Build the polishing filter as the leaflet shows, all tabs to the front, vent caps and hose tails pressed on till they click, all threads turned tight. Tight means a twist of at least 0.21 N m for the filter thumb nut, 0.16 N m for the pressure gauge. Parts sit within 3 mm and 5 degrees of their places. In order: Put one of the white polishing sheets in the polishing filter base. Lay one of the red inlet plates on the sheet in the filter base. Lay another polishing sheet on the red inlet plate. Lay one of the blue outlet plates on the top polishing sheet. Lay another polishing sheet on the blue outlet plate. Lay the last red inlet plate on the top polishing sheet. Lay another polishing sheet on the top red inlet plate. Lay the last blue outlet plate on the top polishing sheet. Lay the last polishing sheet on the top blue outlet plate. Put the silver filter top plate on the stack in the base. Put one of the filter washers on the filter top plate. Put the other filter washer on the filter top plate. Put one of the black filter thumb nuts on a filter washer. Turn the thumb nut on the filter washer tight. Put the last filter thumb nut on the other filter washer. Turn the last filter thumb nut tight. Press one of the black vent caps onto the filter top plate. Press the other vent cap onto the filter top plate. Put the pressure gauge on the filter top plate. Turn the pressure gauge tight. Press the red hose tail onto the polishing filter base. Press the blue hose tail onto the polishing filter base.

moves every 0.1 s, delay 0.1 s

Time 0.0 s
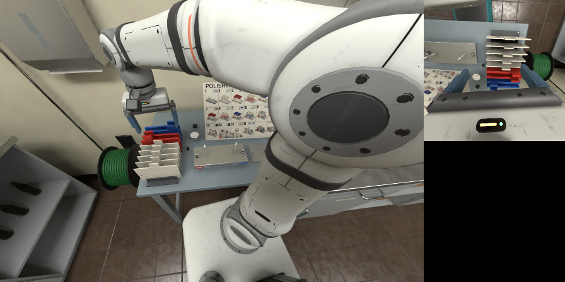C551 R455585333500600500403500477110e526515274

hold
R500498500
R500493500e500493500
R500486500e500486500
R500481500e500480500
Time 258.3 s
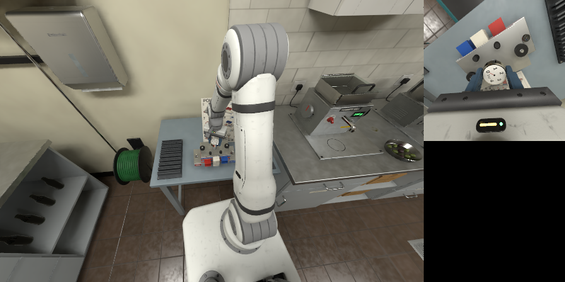C551 R504657375499600500416499554048e517526318

R501500501500560499500
R501500501500561498500
R501500500500561498500
R501500500500560499500
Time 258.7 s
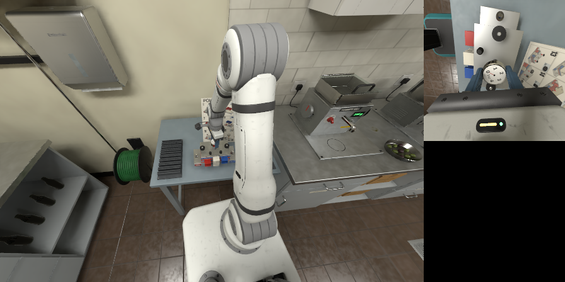C551 R504657375500600501489499599048e517526318

R501500500500560499500
R501500500500561499500
R501500500500561499500
R501500500500557500500
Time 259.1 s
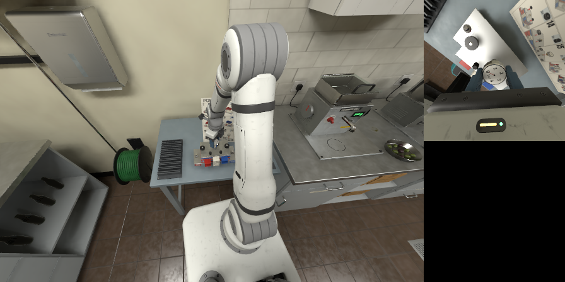C551 R504657375500600501571499571048e517526318

R501500500500536500500
hold
R501500500500502500500
hold
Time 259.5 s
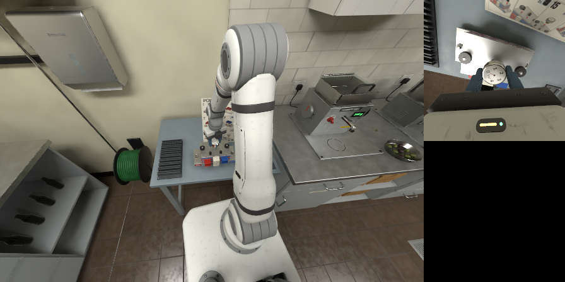C551 R504657375500600501589499545048e517526318

R501500500500500500510
R501500500500500500508
hold
hold
R500500500500495500500
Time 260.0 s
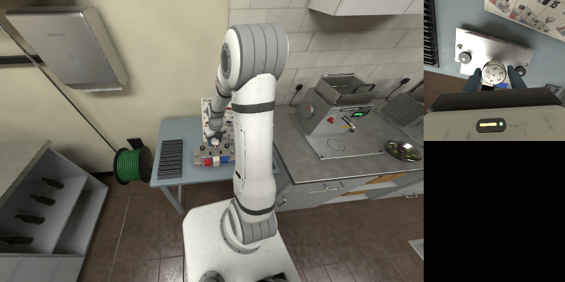C551 R504657375500600501590500544056e517526318

R500500500500475500500
R500500500499453500500
R500500499499441500500
R500500500500439500500
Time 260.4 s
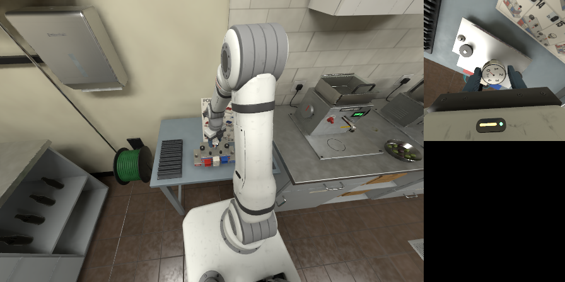C551 R504657375500600500560500580056e517526318

R500499500500439500500
R500499500500439500500
R500500500500439500500
R500500500499440500500
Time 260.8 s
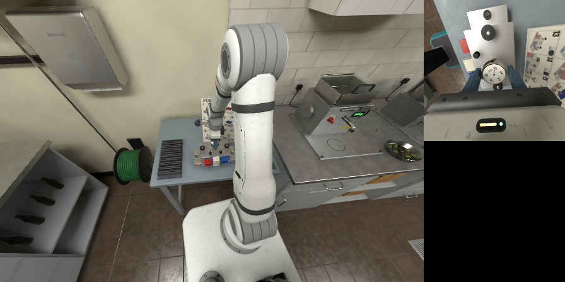C551 R504657375500600501475499597056e517526318

R500500499499440500500
R500500500499439501500
R500500500500439501500
R500500500500439500500
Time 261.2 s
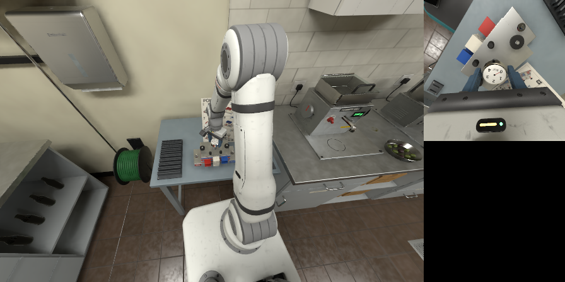C551 R504657375500600500414500551056e517526318

R500500499500439500500
R500500500499440500500
R500500500500440500500
R500500500500439500500
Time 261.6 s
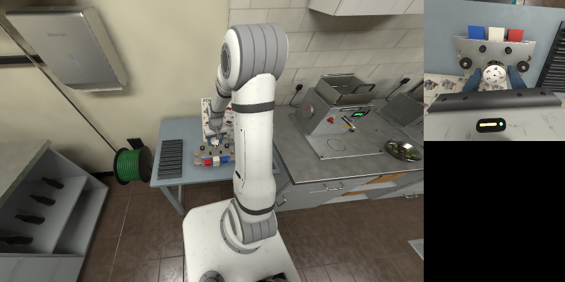C551 R504657375500600500411500454056e517526318

R500499500500439500500
R500499500500439500500
R500500500500439500500
R500500500499439500500
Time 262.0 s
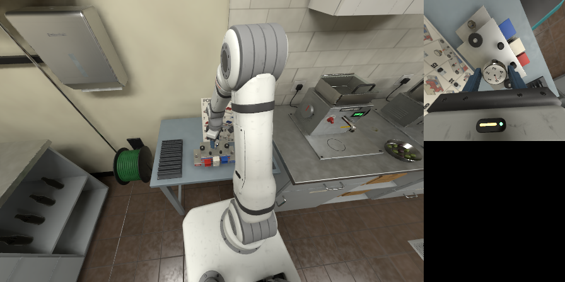C551 R504657375500600500470500405056e517526318

R500500500499440500500
R500500500500440500500
R500500499500439500500
R500499500500439500500
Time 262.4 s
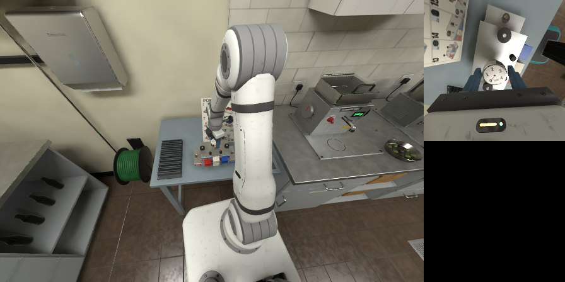C551 R504657375501600500564500423056e517526318

R500500500500439501500
R500500500500444501460
R501500500500464500460
R500499500500487500460
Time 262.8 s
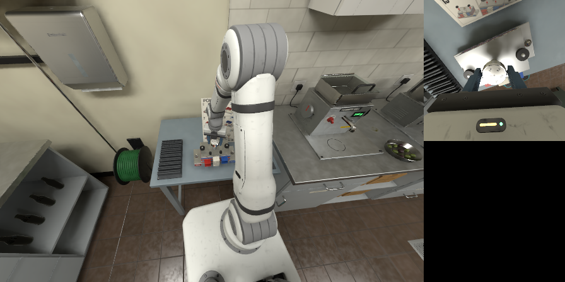C551 R504657375500600501599500489056e517526318

R501500500500498500460
R501500500500504500490
R501500500500524500490
R501500500500545500490
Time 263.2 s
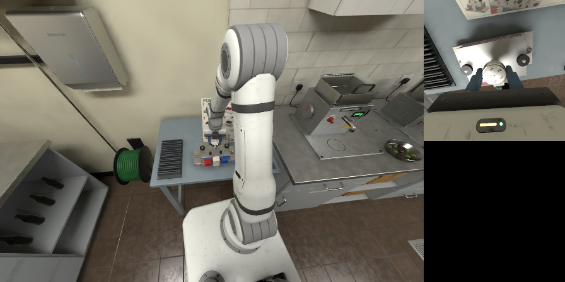C551 R504657375500600501600500499048e517526318

R501500500500555500500
R501500500500557500500
R500500500500558500500
R500500500500558499500
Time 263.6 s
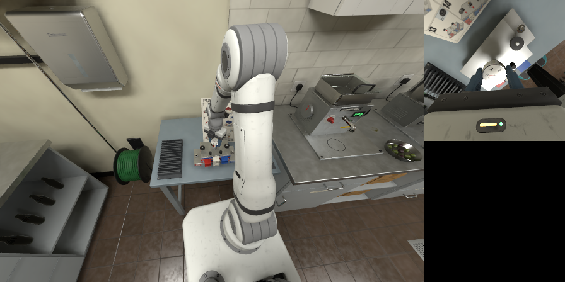C551 R504657375500600500567500426048e517526318

R500500500500558499500
R500500500500557500500
R500500500500557500500
R500500500500557499500
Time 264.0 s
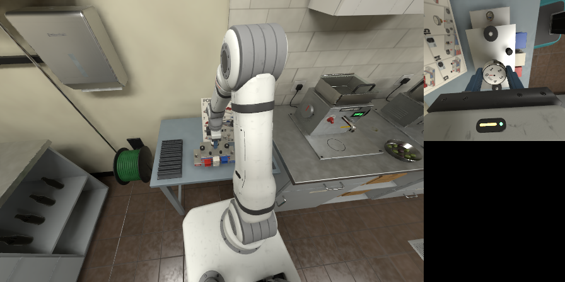C551 R504657375500600500499500400048e517526318

R500500500500557499500
R500500500500557499500
R500500500501557500500
R500500501501557500500
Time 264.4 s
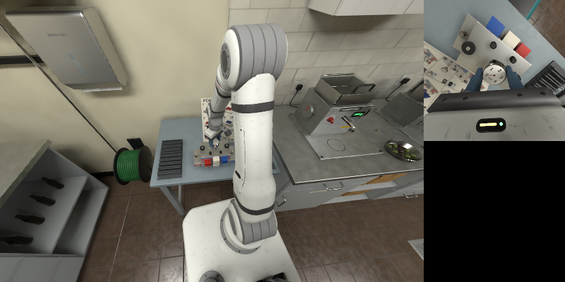C551 R504657375500600500418500443048e517526318

R500500501501557499500
R501500501500557499500
R501500501500557499500
R501500501501557499500
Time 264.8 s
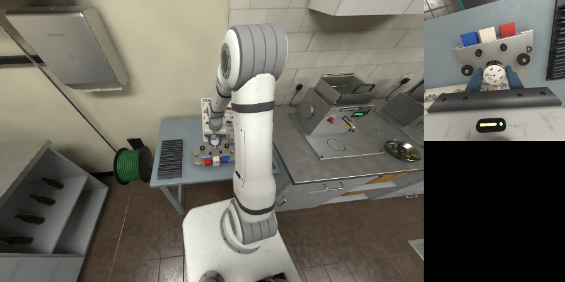C551 R504658375499600500401500512048e517527318

R501500501501557499500
R501500501500556499500
R501500500500556499500
R501500500500557499500
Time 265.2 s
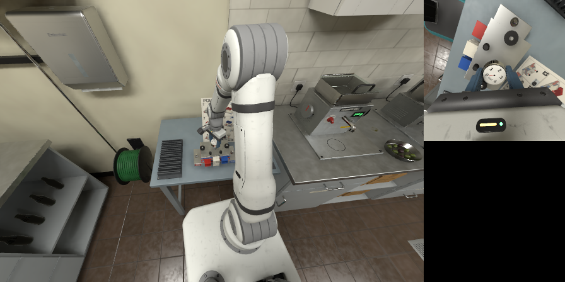C551 R504658375499600500443499582048e517526318

R501500500500557499500
R501500500500553499500
R501500500500534499500
hold
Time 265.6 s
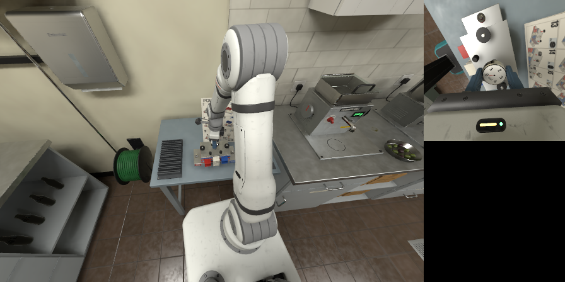C551 R504658375500600501527499596048e517526318

hold
hold
R501500500500514500500
R501500500500528500500
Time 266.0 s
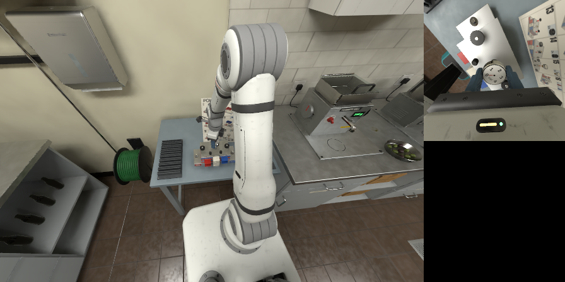C551 R504658375500600501533499594048e517526318

R501500500500533500500
R501500500500531500500
R500499500500520500500
R500499501500512500500
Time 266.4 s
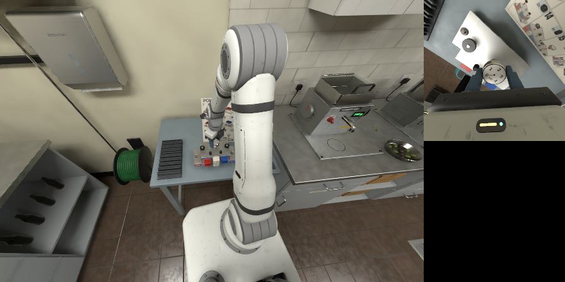C551 R504658375500600500565500576049e517526318

hold
hold
R500500500500503500510
hold
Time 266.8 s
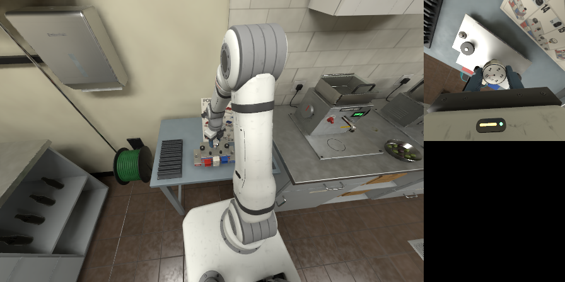C551 R504658375500600500570500571048e517526318

hold
hold
hold
R501499500
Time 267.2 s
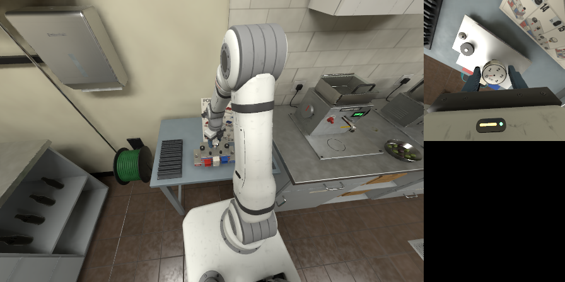C551 R504658375500600500572500569058e517527318

hold
R500500500
hold
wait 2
R500483500
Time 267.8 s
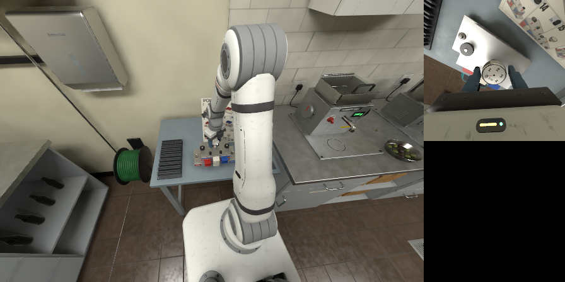C551 R504658375500600500572500569058e517527318

R500469501500498500468
R503472507500483500500
R506486514500466500500
R507494518500458500500
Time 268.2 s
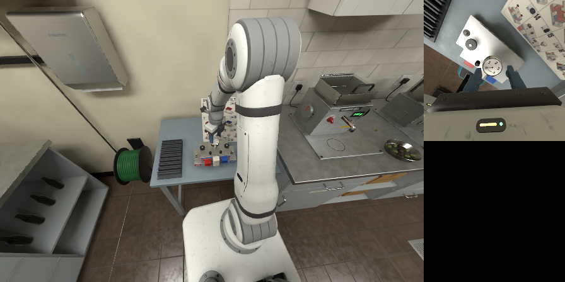C551 R505648378500600501553499585045e519524313

R507494516500457501500
R507493512500457501500
R507494512500457500500
R506496512500457500500
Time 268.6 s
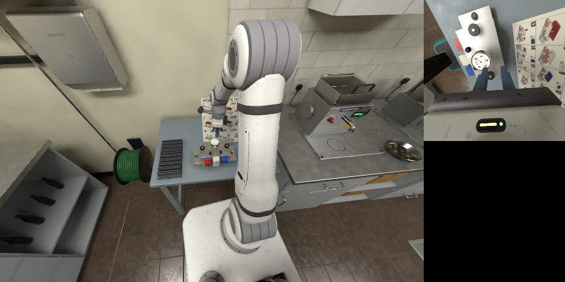C551 R508645384500600500492500600026e520525315

R506496511500457500500
R508494513500457500500
R509493517500459500500
R508497518500469500500
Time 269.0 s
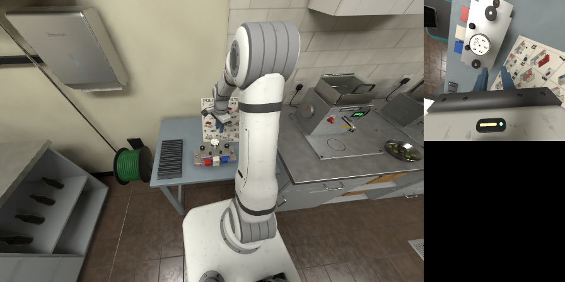C551 R511643389500600500441500581026e521525317

R506501514500481500500
R504501507500491500500
R502500502
hold
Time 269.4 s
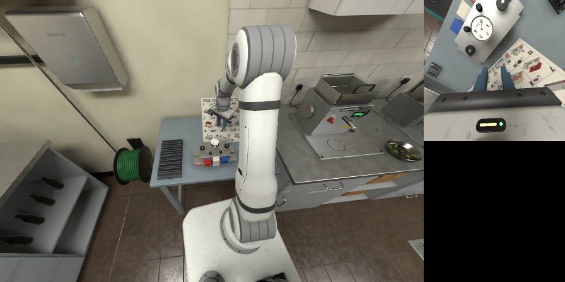C551 R513643393500600500423500563026e522527321

hold
hold
B506500500
B516500500
B526500500
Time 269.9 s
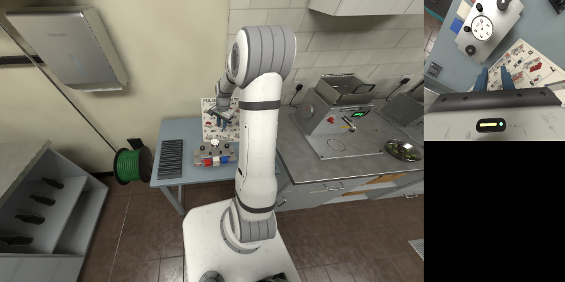C550 R513643394500600500423500563026e522527322

B533500500
B536500500
B534500500
B529500500
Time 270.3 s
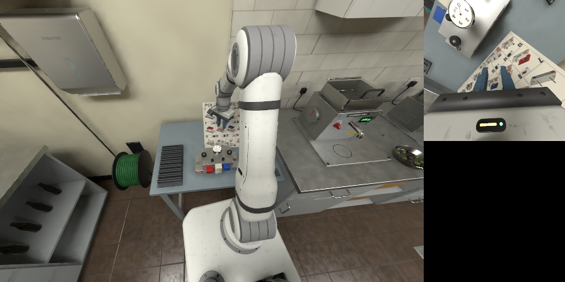C551 R513643393500600500423500564026e522527322

R500499499 B520500500
hold
hold
R501495499500501500500
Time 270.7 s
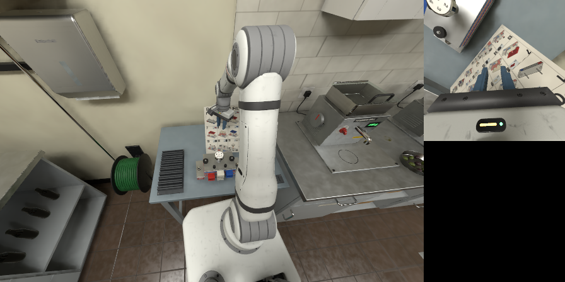C551 R513643393500600500423500564026e522527320

R501479507500509500500
R502461515500518500500
R504454524501522500500
R505460534500523500500
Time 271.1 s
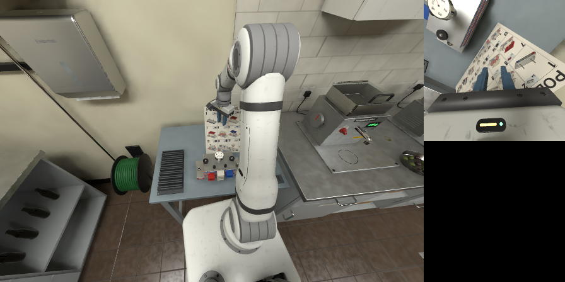C551 R513634396500600500432500573026e523526318

R505472545500523500500
R505482551500521499500
R505493552500518499500
R504503552500515500500
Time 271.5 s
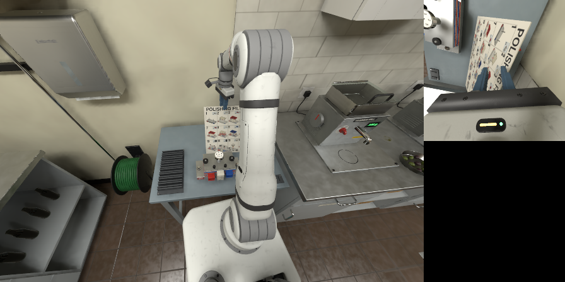C551 R516620416500600500462500593026e523534331

R502518549
R499531541500501500500
R496542528501493500500
R494549517501486500500
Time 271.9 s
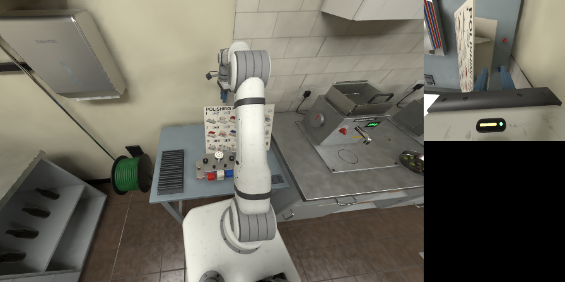C551 R516629435500600499471501596026e522549347

R493553510501482500500
R493554508501481500500
R493554507501481500500
R493553506500481500500
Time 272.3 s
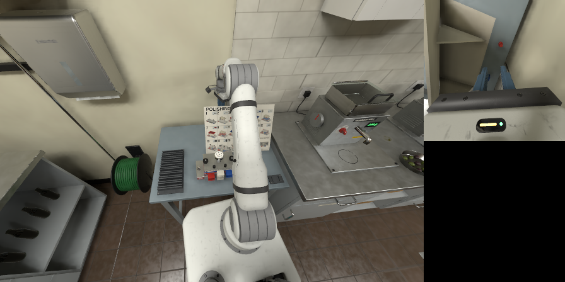C551 R514649440500600500450500587026e521557353

R488551505500481501500
R484548504500481501500
R484537502501486500500
R488525500501492500500
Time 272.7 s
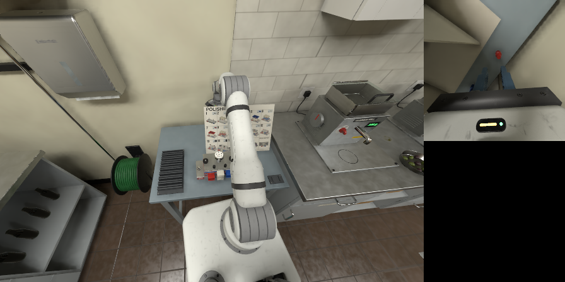C551 R509671442500600499428500569026e518569361

R494512499501496500500
hold
R500500500500500500500
hold
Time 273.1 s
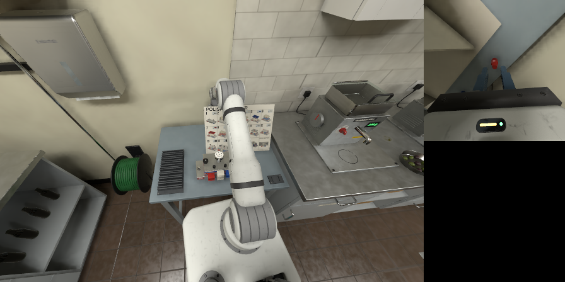C551 R506678442500600501422500563026e516573362

hold
R500508500
R500516500
R500521500
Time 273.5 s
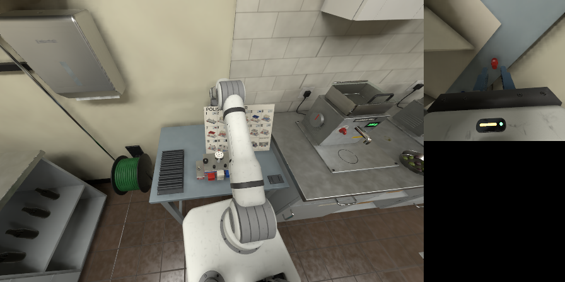C551 R506680442500600500423500563026e516575363

R500519500
R500512499
hold
hold
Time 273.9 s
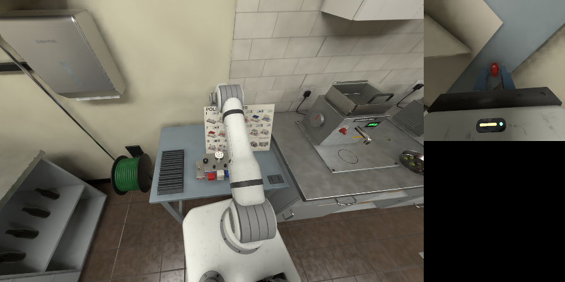C551 R506687442500600500423500563026e516578364

R500499500500500500474
hold
hold
hold
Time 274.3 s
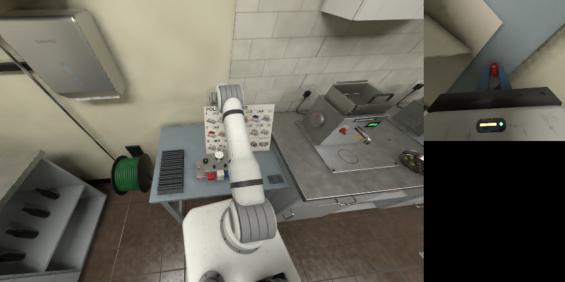C551 R506687442500600500423500563014e516578365

hold
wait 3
R500488500
R496477500
R478476498500497500500
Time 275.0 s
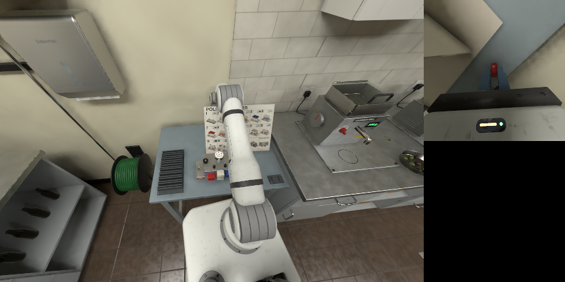C551 R506685442500600500423500563013e516577364

R458485495500494500500
R447490494
R447492491500500500500
R450493484500504500500
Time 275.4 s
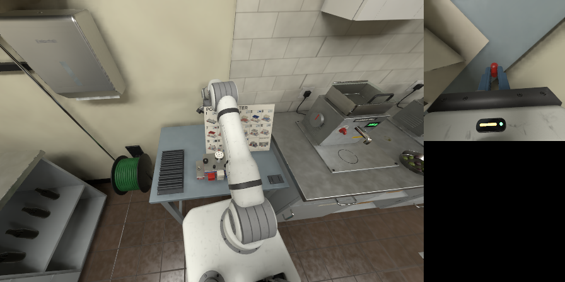C551 R491678441500600500419500559013e508574361

R454493476500505501500
R465493464500506501500
R479493454500506500500
R493493448499507500500
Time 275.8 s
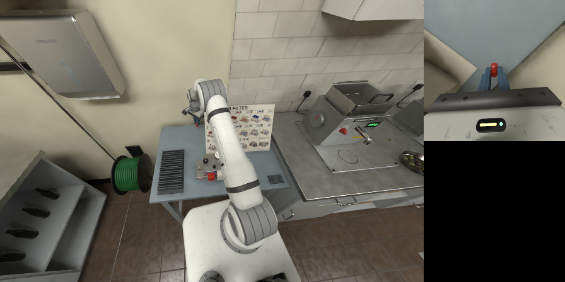C551 R472675431500600501424500565013e499568355

R501494446499507500500
R505495446499506500500
R505495445499506500500
R505495445500506500500
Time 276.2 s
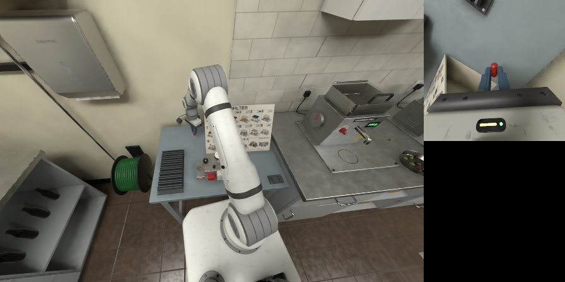C551 R470673408500600500430500572013e497552344

R505495445500506500500
R506495445499506500500
R508495446499506500500
R510495447499506500500
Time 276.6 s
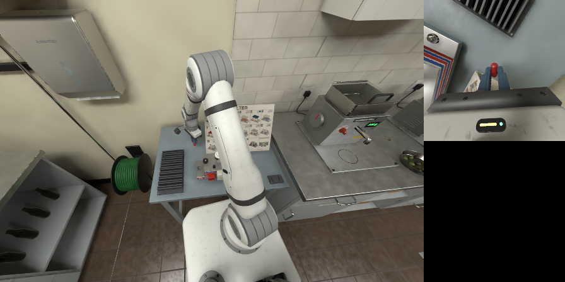C551 R473671382500600501438499578013e499538329

R512495447500506500500
R513495447500506499500
R514496449499506499500
R512500460499505500500
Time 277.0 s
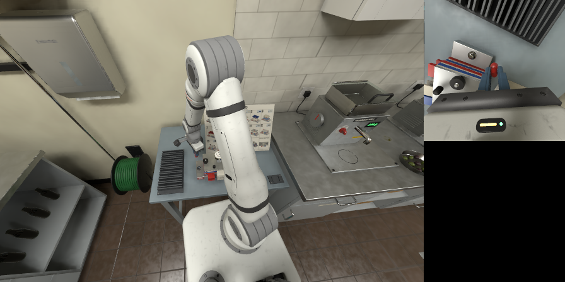C551 R478669359500600501445499584013e502529317

R509504473500503500500
R504504486
hold
hold
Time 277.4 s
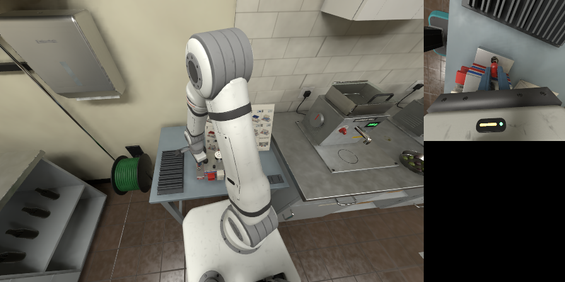C551 R481670349500600501448499586013e502528314

hold
hold
R499506501
R499511502499500501500
